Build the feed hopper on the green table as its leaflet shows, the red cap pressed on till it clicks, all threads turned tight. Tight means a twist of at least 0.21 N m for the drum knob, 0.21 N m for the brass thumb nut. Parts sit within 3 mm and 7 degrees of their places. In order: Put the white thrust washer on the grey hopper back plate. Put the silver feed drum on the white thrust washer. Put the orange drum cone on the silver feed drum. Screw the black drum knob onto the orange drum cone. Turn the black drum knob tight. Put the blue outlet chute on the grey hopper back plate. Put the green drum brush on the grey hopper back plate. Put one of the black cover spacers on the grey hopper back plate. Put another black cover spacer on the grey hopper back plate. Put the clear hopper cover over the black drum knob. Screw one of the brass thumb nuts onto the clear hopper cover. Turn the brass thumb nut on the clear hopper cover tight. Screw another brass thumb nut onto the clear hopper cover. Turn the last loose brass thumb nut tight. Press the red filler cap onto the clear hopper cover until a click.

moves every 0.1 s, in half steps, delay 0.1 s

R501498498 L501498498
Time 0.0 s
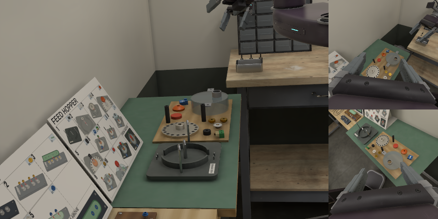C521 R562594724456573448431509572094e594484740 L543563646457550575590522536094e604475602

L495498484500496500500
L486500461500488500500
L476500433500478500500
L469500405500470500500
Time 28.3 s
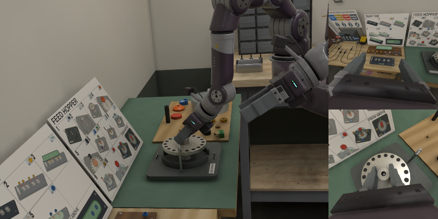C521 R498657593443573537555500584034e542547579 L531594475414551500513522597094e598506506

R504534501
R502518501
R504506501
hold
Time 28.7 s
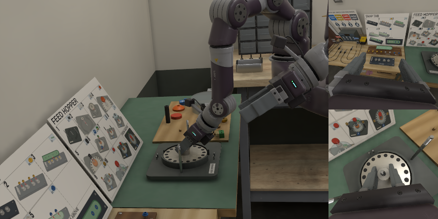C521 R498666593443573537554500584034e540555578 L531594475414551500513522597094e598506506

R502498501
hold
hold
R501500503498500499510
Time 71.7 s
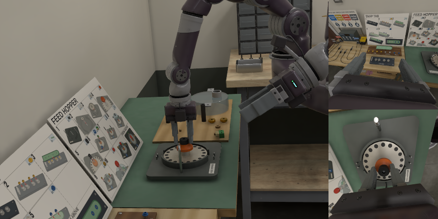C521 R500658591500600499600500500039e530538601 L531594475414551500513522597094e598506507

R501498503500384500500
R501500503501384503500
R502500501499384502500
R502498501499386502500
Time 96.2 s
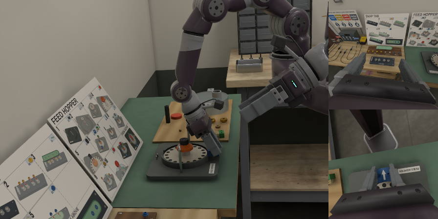C521 R527667586544590492482500402035e529552600 L531594475414551500513522597094e598506506

R501516503
R501510503
hold
hold
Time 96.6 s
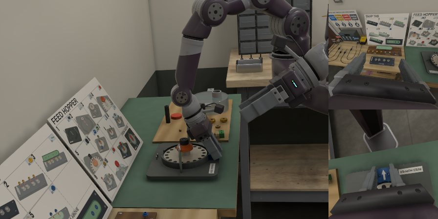C521 R527670586544589492482500402035e528555599 L531594475414551500513522597094e598506506

R501504503500500500510
hold
hold
R502498501
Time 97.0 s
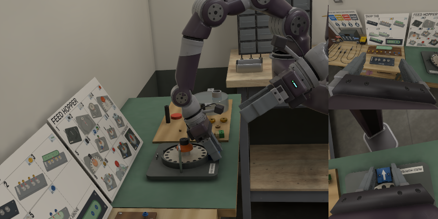C521 R527671586544589492482500402045e528555599 L531594475414551500513522597094e598506506

R502496501
R502480501
R503466505
R506462521500498500500
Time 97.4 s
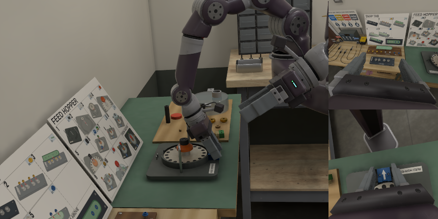C521 R527667586544590492482500402045e529552600 L531594475414551500513522597094e598506507

R511470542
R517478569500496500500
R521484589500494500500
R525486601500492500500
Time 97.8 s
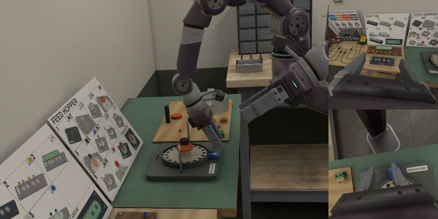C521 R529663596544590493484499401045e530547605 L531594475414551500513522597094e598506506

R526486606502492501500
R525488608502492501500
R526488606502492501500
R523488594
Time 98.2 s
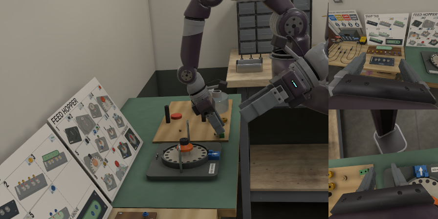C521 R535660620543590494490499401045e532542623 L531594475414551500513522597094e598506506

R522492579503494499500
R513502555
R507510530
R502510513
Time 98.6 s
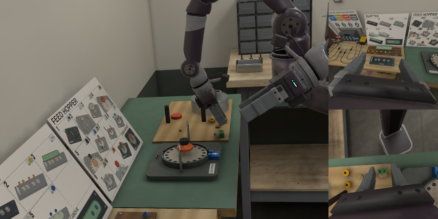C521 R538660632544590495492499400045e533542631 L531594475414551500513522597094e598506506

R503506505502498501500
hold
hold
hold
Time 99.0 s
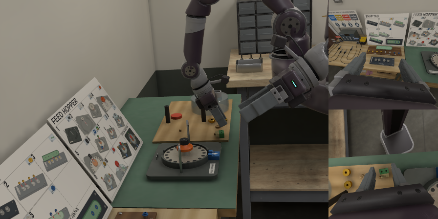C521 R538661633544590497493500400045e532542631 L531594475414551500513522597094e598506506

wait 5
R502512501
R501528503502498501500
R503540503
R503544503500496500500
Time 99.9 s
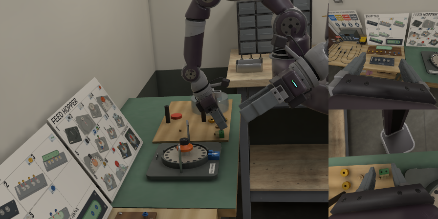C521 R538666633544590498494500400045e531547631 L531594475414551500513522597094e598506506

R501538503
R502526501
hold
R502502501
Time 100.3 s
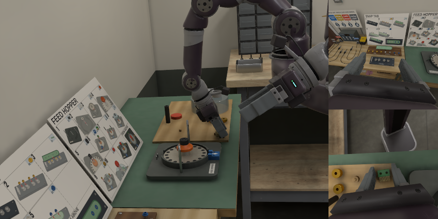C521 R538672633545590498495500400045e529552632 L531594475414551500513522597094e598506507

hold
R502500501501500503460
R502500501501500503460
R502498501500500500460
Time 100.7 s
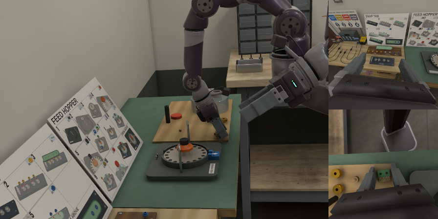C521 R538672633543590498495501400031e529552631 L531594475414551500513522597094e598506506

R500498500500500500490
R500498500500500500490
R503498499500500500490
hold
hold
